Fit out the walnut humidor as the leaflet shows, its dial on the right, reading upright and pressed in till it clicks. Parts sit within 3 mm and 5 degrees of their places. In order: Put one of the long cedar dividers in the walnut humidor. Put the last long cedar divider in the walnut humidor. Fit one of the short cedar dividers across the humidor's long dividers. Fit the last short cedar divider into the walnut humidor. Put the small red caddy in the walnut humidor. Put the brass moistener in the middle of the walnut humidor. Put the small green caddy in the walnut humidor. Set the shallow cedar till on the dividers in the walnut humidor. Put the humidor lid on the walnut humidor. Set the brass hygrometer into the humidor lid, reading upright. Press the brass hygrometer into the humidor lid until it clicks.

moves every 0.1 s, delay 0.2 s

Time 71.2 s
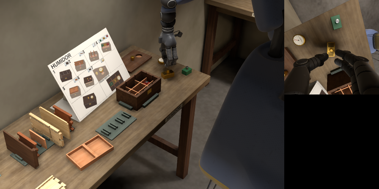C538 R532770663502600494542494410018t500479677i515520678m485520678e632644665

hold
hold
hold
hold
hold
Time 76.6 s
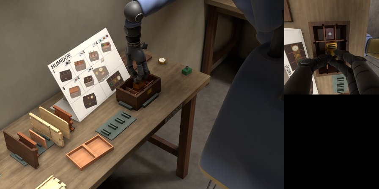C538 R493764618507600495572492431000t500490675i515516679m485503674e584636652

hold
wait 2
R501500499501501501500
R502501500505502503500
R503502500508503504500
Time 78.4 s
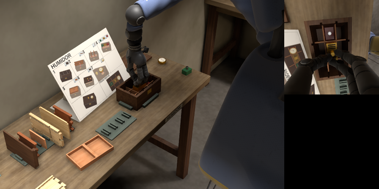C538 R493768619505600494569493428000t500491675i515516679m485503674e585640653

R501497500
hold
hold
hold
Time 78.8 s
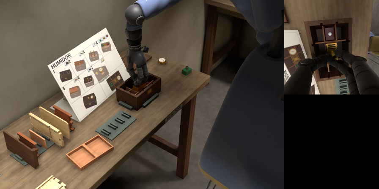C538 R493769619505600494569492428000t500491675i515516679m485503674e585641654

R500498498
hold
R500501500500500499500
R500503500
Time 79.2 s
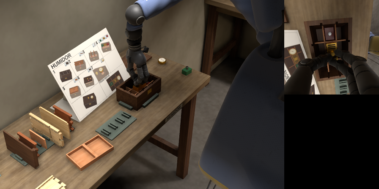C538 R494769619505600494569492428000t500491675i515516679m485503674e585641654

R501505499
R501505499t500513494i500478490
R501505499
R500504500
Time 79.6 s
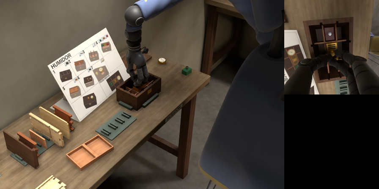C538 R494770619506600494569491428000t500491675i515516679m485503674e584642654

R500504500500499500500
R501505500
R501505500
R501503500
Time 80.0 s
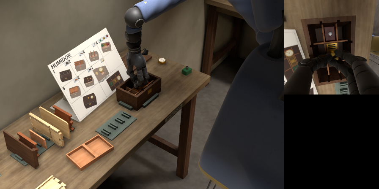C538 R493773619506600493569491428000t500491675i515516679m485502674e584643654

hold
hold
R500498499
hold
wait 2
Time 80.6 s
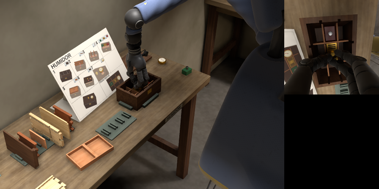C538 R493774619506600493569491428000t500490675i515516679m485502674e584644654

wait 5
Rt500507497i500487495m500498499
R501499499t500501500i500499500m500499500
R501499500t500499500i500501500m500501500
Rt500498500i500502500m500503500
Rt500496499i500503499m500504500
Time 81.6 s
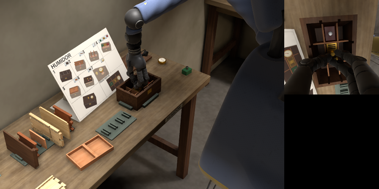C538 R493774619506600493569491428000t500490676i515517679m485503674e584644654

R500499498t500493500i500505499m500509501
Rt500493500i500502499m500511502
Rt500492502i500499500m500510503
Rt500492503i500498500m500507503
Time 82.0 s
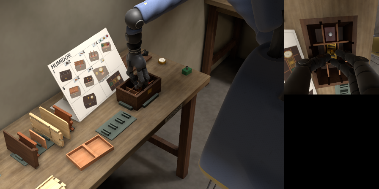C538 R494774620506600493569491428007t500486675i515521678m485509675e584644654

Rt500491503m500505502
Rt500490503
Rt500489503
R499497500t500488503
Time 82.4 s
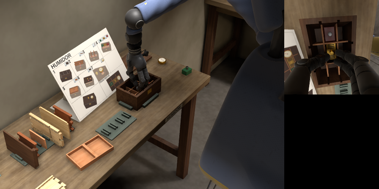C538 R494774619506600493569491429013t500484675i515520678m485518678e584644654

R498493500t500488504
R498485500t500488504
R500474499t500499501
R507467503502500503500t500505499
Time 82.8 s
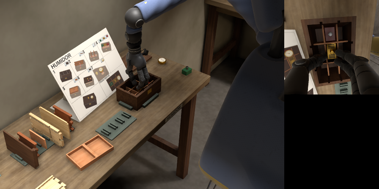C538 R493772620506600493569491428023t500474678i515520678m485519678e584644654

R521468512508498508500t500507498
R536475523513497513500e562481514
R546484531516496516500e576490517
R551492535516495515500e580499516
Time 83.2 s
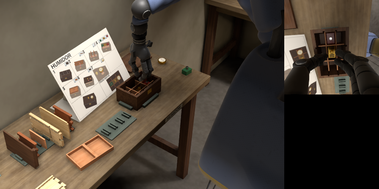C538 R499761624498600501571502429019t500477677i515520678m485519678e593637655

R552496536514495511500e577506513
R550496536511496506500e571508509
R549498537507496501500e566511506
R549499538503496497500e561511502
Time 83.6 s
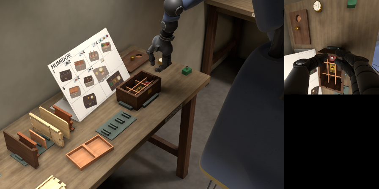C538 R519757640478595521572530438018t500479677i515520678m485519678e625634661

R550501539499496493500
R549502538495497489500
R546505538489497486500e529509499
R542507536486497485500e516505499
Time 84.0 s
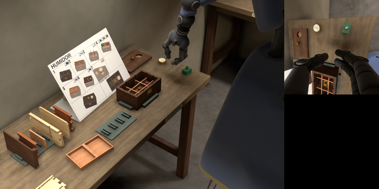C538 R540758656482596522577528443018t500479677i515520678m485519678e651638663

R537509532485497486500
R528512523487498488500
R517517514492499492500
R508518505496499496500
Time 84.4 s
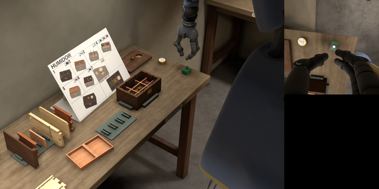C538 R558762671500600502583501444018t500479677i515520678m485519678e660642662

R503515500499500498500
R501508499
R500505498
R500503498
